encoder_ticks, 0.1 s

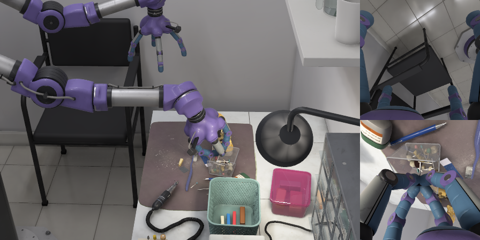R joints 54 8 33 37 -74 -93, 866 -331 73, 43 13 -89, -23 97 2, 5, tips 0 -13 176, 11 -1 175, 0 12 175, -11 0 176. L joints 49 0 55 47 -131 138, 736 258 130, 0 0 -100, 0 -100 0, 195, tips 0 110 179, 110 0 179, 0 -110 179, -110 0 179. Camera 533 -1718 1186, 12 81 -57, 99 -16 -2
2662,2144,2421,2470,1209,994,5,0,-13,176,11,-1,175,0,12,175,-11,0,176,2602,2048,2676,2588,560,3613,195,0,110,179,110,0,179,0,-110,179,-110,0,179

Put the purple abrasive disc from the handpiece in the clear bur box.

2676,2143,2379,2459,1245,974,0,0,-7,173,1,1,169,1,5,171,-2,0,171,2602,2048,2676,2589,560,3613,195,0,110,179,110,0,179,0,-110,179,-110,0,179
